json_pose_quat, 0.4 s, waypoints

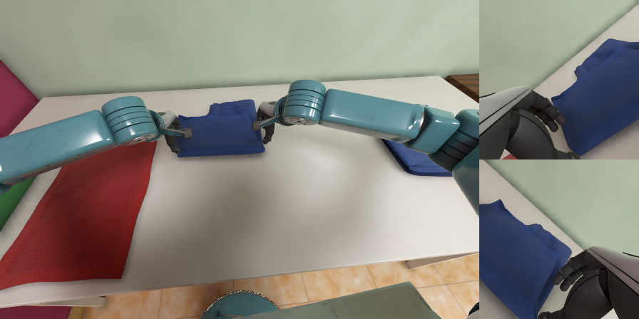R 568 -155 888, 9 7 -99, 100 -1 9, 45, tips 16 17 124, 21 77 125, 4 77 125. L 574 99 888, 9 -7 -99, -100 1 -10, 44, tips 15 -18 124, 21 -76 126, 4 -77 125. Base. Head -10 52. Camera 169 -13 1288, 61 -11 -79, -17 -99 0
{"right": {"position": [0.568, -0.155, 0.888], "rotation": [0.006, 0.707, 0.705, 0.056], "gripper": 0.045, "thumb": [0.016, 0.017, 0.124], "index": [0.021, 0.077, 0.125], "middle": [0.004, 0.077, 0.125]}, "left": {"position": [0.574, 0.099, 0.888], "rotation": [0.010, -0.702, 0.710, -0.058], "gripper": 0.044, "thumb": [0.015, -0.018, 0.124], "index": [0.021, -0.076, 0.126], "middle": [0.004, -0.077, 0.125]}, "base": [0.000, 0.000, 0.000], "head": [-0.173, 0.906]}

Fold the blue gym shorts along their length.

{"right": {"position": [0.558, -0.158, 0.885], "rotation": [0.003, 0.707, 0.705, 0.053], "thumb": [0.015, 0.018, 0.124], "middle": [0.004, 0.076, 0.125]}, "left": {"position": [0.563, 0.098, 0.884], "rotation": [0.007, -0.703, 0.709, -0.056]}, "base": [0.000, 0.000, -0.001]}
